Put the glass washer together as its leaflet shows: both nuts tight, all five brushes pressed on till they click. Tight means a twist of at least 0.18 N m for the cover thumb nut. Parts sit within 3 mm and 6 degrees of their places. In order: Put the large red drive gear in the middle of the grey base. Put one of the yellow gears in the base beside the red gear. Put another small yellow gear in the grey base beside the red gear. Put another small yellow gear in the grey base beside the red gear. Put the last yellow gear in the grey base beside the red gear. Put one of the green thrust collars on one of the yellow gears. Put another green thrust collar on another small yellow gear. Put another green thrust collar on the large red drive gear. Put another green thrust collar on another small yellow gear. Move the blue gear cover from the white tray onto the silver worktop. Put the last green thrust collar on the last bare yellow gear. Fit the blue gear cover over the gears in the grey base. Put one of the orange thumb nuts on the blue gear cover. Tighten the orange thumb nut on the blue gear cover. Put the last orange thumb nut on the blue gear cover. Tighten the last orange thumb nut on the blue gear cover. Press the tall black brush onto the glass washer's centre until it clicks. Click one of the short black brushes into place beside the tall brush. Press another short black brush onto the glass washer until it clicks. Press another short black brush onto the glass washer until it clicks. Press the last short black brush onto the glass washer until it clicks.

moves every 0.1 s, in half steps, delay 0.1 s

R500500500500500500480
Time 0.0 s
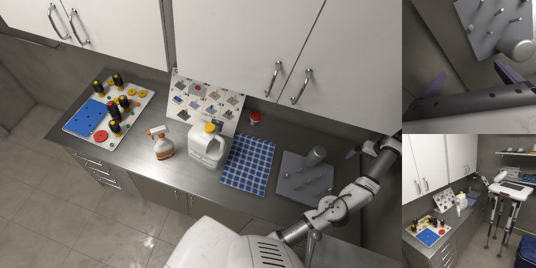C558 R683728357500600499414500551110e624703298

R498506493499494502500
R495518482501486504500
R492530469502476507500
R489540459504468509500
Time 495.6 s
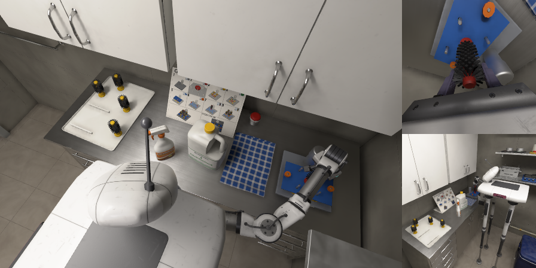C558 R644740352527595513455501589055e564706283

hold
R502500501
R502498501499500502500
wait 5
R500500500500500500500
hold
hold
hold
R502500501500500500511
R502498501
R502496501
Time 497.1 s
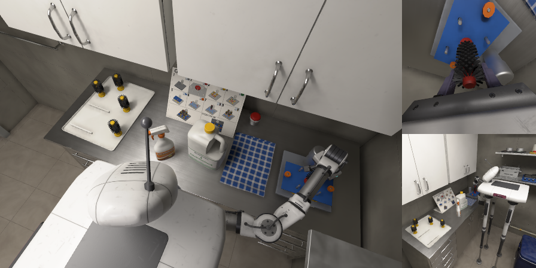C558 R644740352527595513455501589055e564706283

hold
hold
hold
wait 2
R478498490
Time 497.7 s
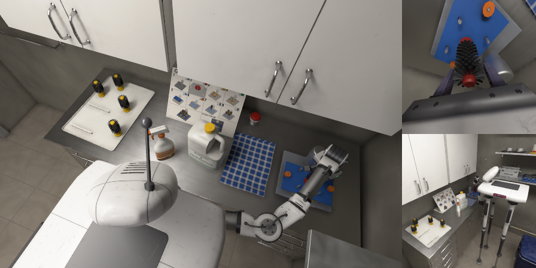C558 R644740352527595513455501589066e564706284

R454494479
R434482477
R427470488502500501500e480486445
R419454508504498501500e481478457
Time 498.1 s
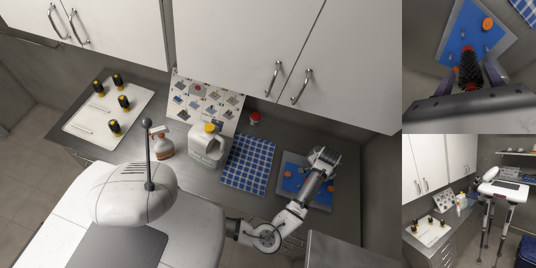C558 R634738348527595513455501589066e562706275

R414442524506496502500e483472470
R410434531506494500500
R411432529506494500500
R412432532506494500500
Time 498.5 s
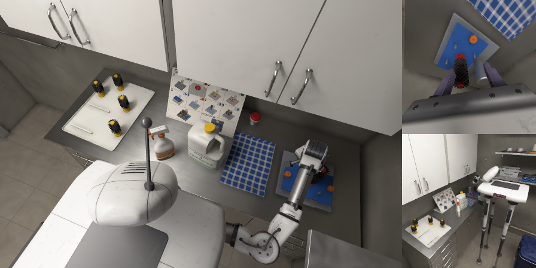C558 R617726352527595517453498588066e559701268

R412432532506494502500e488466497
R412432533506494502500e488462499
R410432533506496500500e489462503
R412434532506496500500e490464506
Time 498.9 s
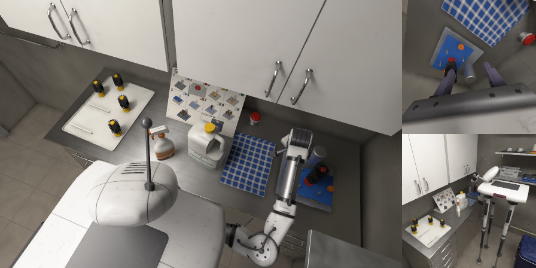C558 R599713358527594522449494586066e556695267

R417438529506494500500
R433448525
R451464518504496501500
R475482509
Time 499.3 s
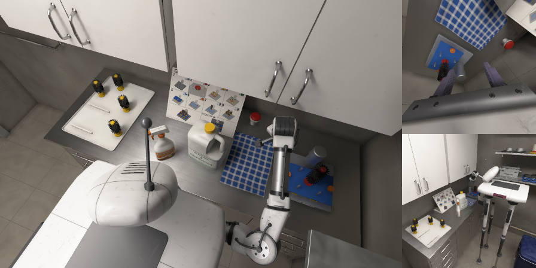C558 R585702363527593526447492584066e555688268

hold
hold
hold
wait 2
B500503501
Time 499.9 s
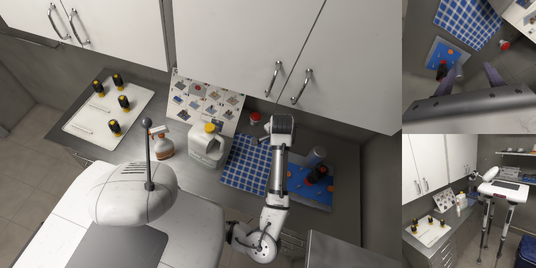C558 R582700364526593527446490584066e554688269

B500509503
B499516506
B499523508
R498498501 B499529510
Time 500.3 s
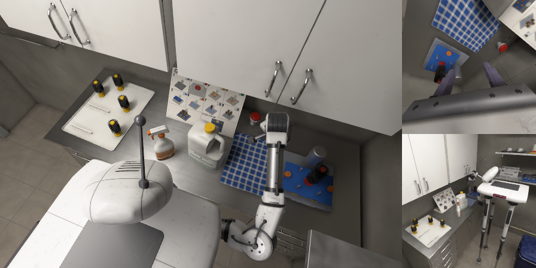C558 R577700367525593528445490583066e551688270

B499534511
B499537513
B499540514
B498543515
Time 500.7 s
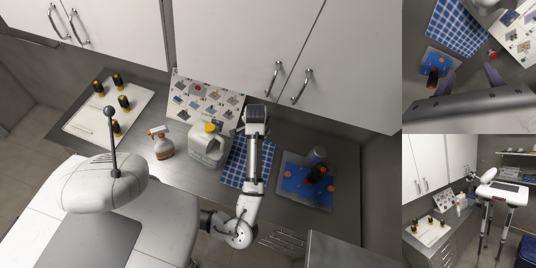C558 R562700374525593528443490582066e538688277

B498544515
B498544516
B498543515
B498541514
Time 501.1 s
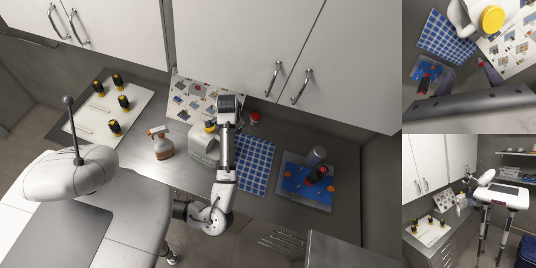C558 R536700385524593529439490579066e520688286

B499538513
B499533512
B499528510
B499522508
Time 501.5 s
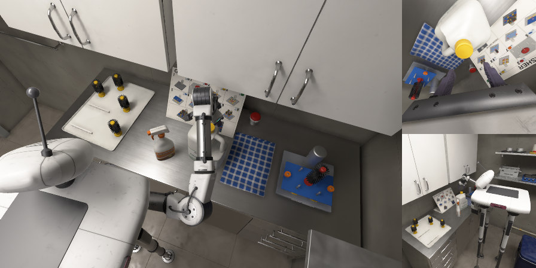C558 R517700392523593530436491576066e503688293

B500517506
B500510504
B499505502
B497505502
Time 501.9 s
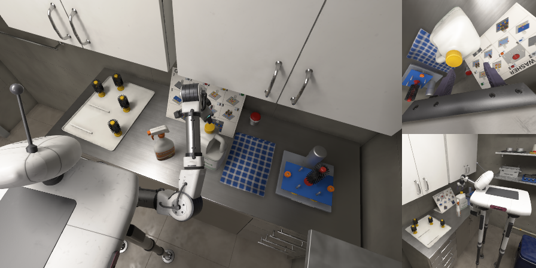C558 R509700394522593531435491576066e495688296

B493511504
B489519507
B485526511
B482532513
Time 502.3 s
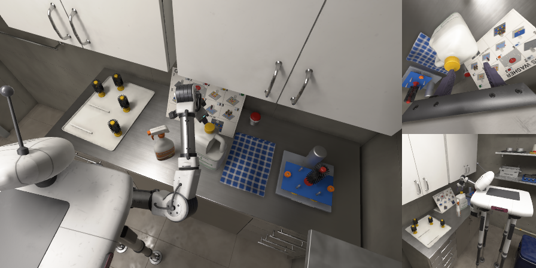C558 R502700394521593531434490575066e491688295

B479537515
B478540516
B476542517
B475543518
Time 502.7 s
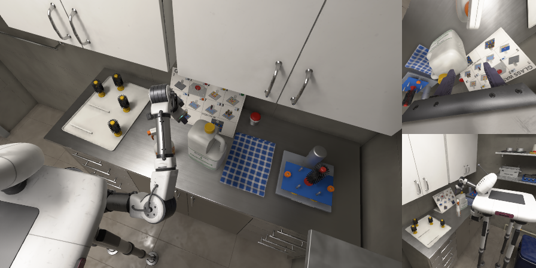C558 R479700393520593532431490572066e473688294

B475543518
B477541517
B479538515
B481533514
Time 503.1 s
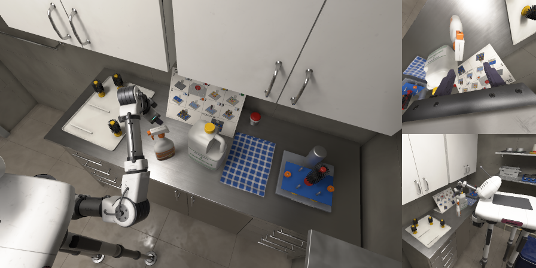C558 R453700390519593533427491568066e453688291

B484528512
B487522509
B491516506
B495508503
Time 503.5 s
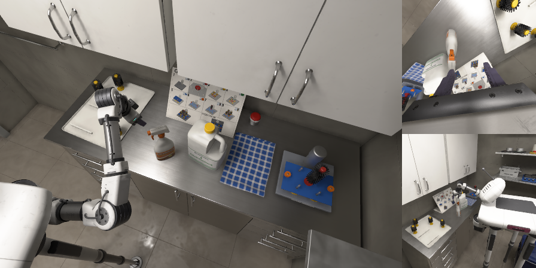C558 R438700387518593533425491566066e438688288

hold
hold
hold
hold
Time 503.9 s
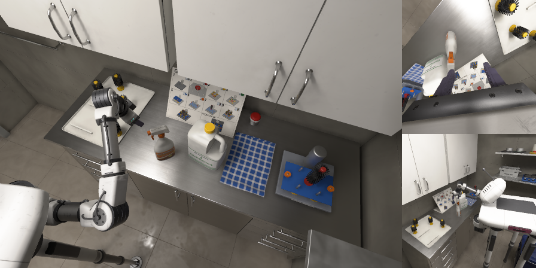C558 R436700387517593533425490566066e436688288

R496502501
R485516510498498501500
R469534520493498502500
R452552532488496505500
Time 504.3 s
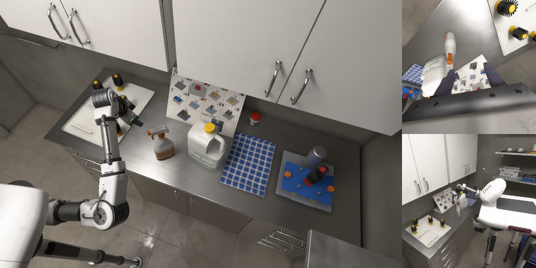C558 R434702388517593532425491565066e436688288

R439564539486494506500e505504549
R434570544486492506500e503504557
R431570545486494506500
R431572545486494506500
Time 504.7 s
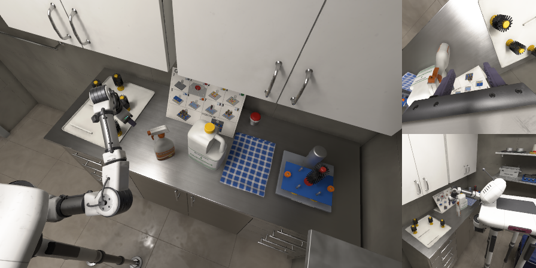C558 R422715396512596524423494563066e437689298

R431572545486494506500
R432572543486494506500e497518572
R432570543486494506500e492514573
R432570543486494506500e490520574
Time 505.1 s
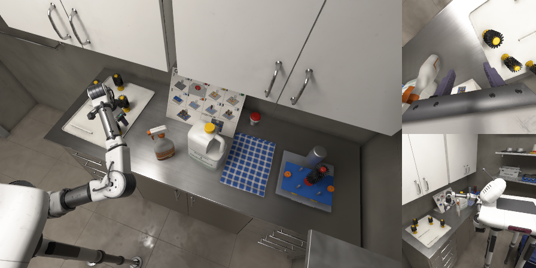C558 R408729405507599514420497561066e437692312

R432570543488492507500e484522579
R434570544488494507500
R437564540488494507500
R450552532490496506500
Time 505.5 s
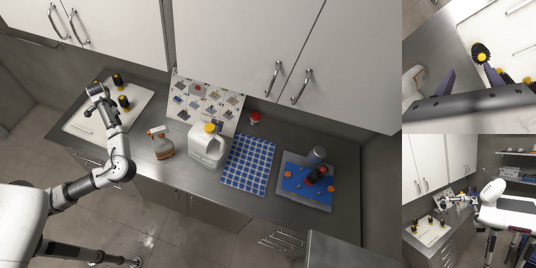C558 R395743413502600505418499557066e434696328

R465536521493496504500
R483518510
R493506504
hold
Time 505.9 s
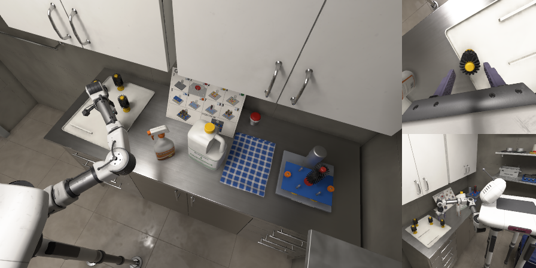C558 R388750417500600500417500555066e431701337

hold
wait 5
R502500499
hold
hold
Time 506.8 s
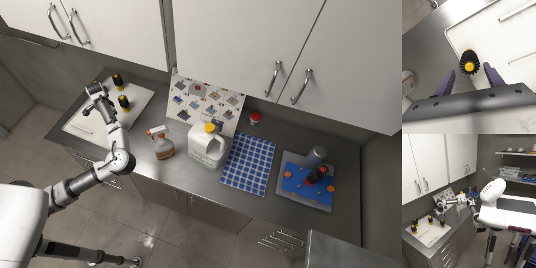C558 R388750417500600500417500555066e431701337

hold
R499518502
R499538504e501512504
R499558502498500499500e503522503
R499564502e503526505
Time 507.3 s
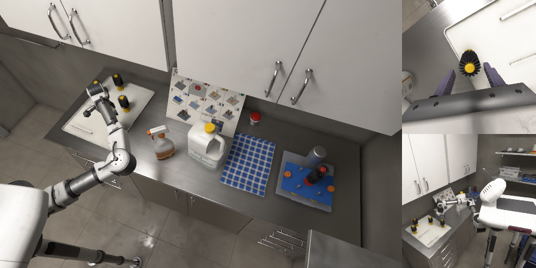C558 R389753417500600500417500555066e431702338

R500556500
R500540500
R500522500
hold
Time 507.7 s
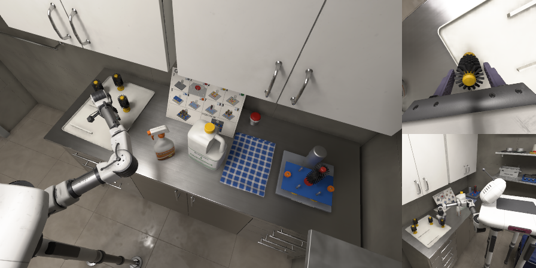C558 R389763418500600499417501555066e432707338

hold
R500500500500500500474
hold
hold
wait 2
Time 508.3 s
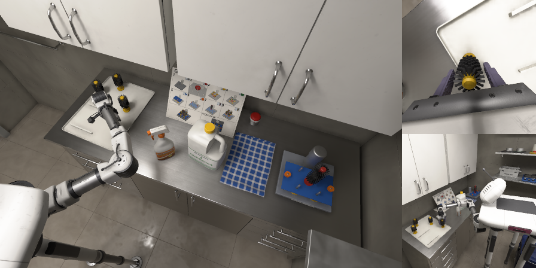C558 R388765418500600499417500555066e432708338

hold
hold
hold
R506478500507500498500
R513454499512500495500
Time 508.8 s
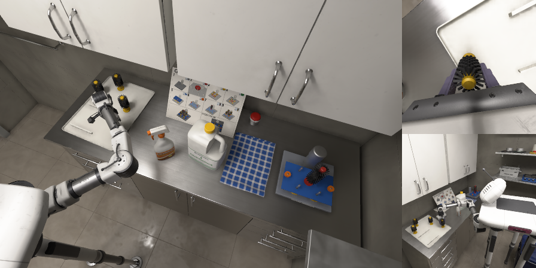C558 R388765418500600500417500555051e432708338

R524430496523500492500e512460458
R532420497530500490500
R537414496534500489500
R537414496534500489500
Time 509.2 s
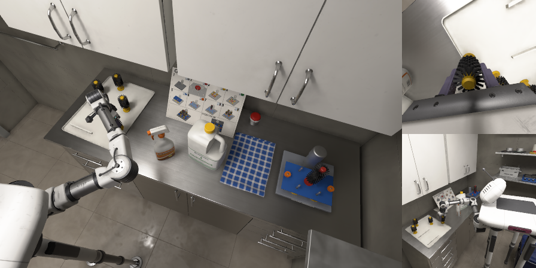C558 R394751417506598517417496555051e434701330

R537412496534500489500e513470431
R537412496534502489500e511474430
R538410496537502487500e509478432
R537412494537500487500e506484433
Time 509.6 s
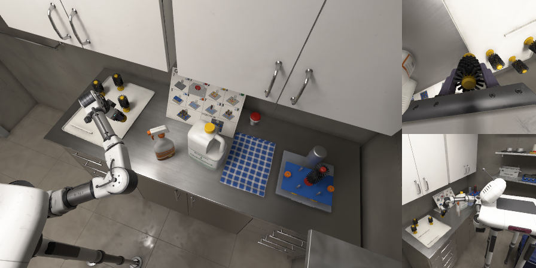C558 R401733416514591540416489554051e437696317

R537410494535500487500
R537410494534500489500
R537412496534502489500e503498445
R535416495534502489500
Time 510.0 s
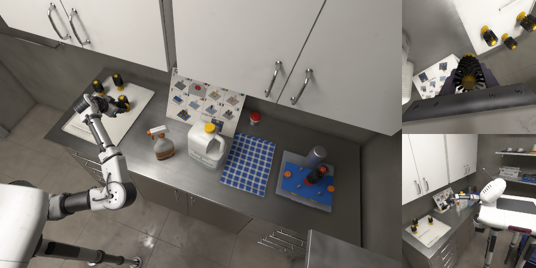C558 R407717415520579558415484550051e439694304

R526432495527500491500
R519452497519500493500
R511476499509500496500
hold
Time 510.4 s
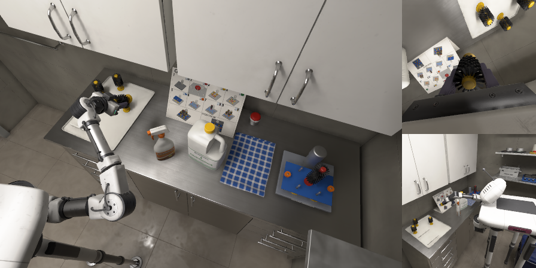C558 R413703415525564573414480547051e439695296

hold
hold
B501498500
B502495499
B504489497
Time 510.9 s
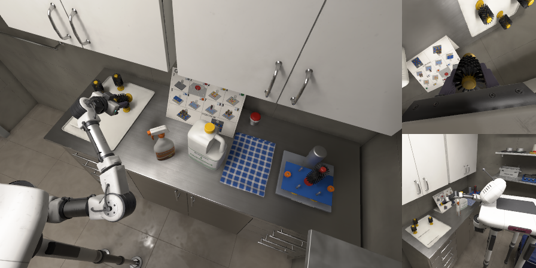C558 R414702415525564573414479547051e439695296

B506483495
B508477493
B509473492
B511468491
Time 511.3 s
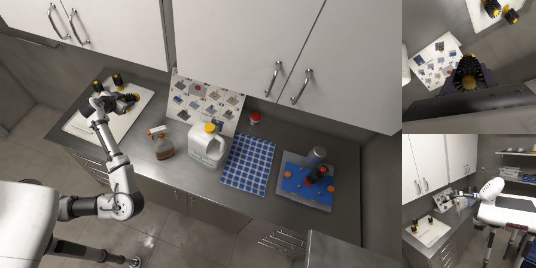C558 R424702416526564573415479548051e446695296

B512464490
B514461489
B514458488
B515456488
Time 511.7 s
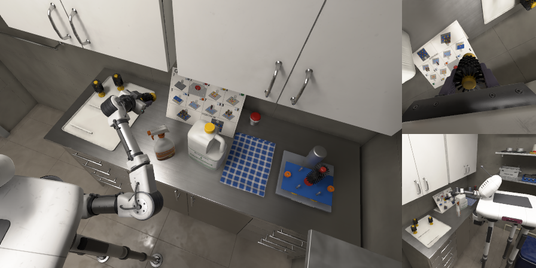C558 R444702418528564572416479551051e462695297

B515455488
B516454487
B516455487
B515456487
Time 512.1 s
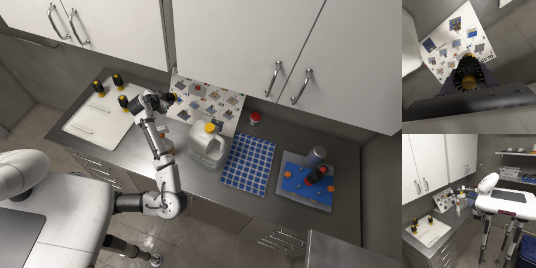C558 R469702419530564571418479554051e483695298

B514458488
B514460489
B513464490
B511468491
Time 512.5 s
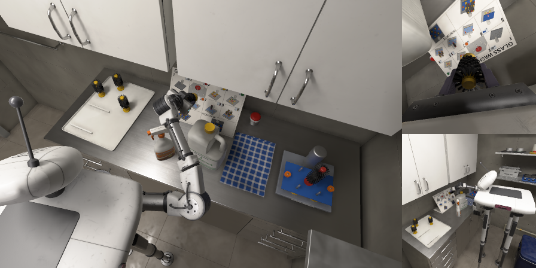C558 R492702420533564570420479556051e502695299

B509473492
B508478494
B506483496
B504488497
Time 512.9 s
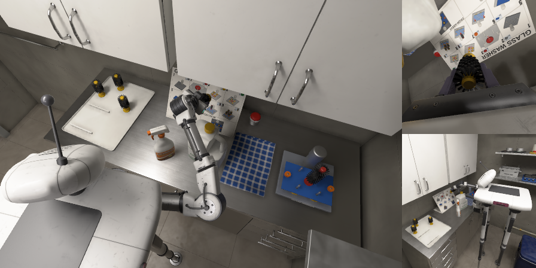C558 R506702419534564569421479558051e516695298

hold
B501497499
B500494498
B500488497
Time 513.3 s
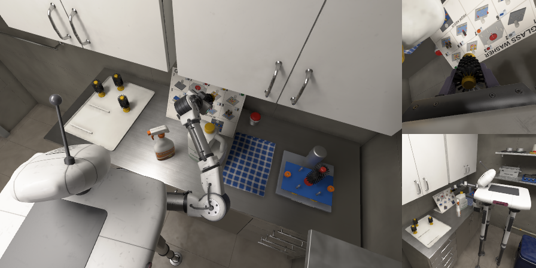C558 R510702419535564569421479558051e519695298

B500482495
B500476494
B500471492
B500467492
